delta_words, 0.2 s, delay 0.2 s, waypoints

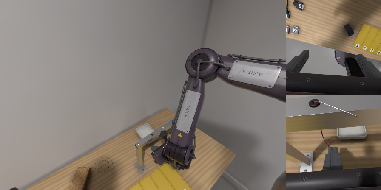R 32 596 401, -46 64 61, 80 0 60, 0. L -218 327 29, 0 100 0, 68 0 73, 110. Base. Camera 671, -2 55 84, 100 4 0

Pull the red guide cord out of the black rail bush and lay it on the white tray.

R right 1 down 6 tipaway 0 L right 0 tipaway 0 B500500500
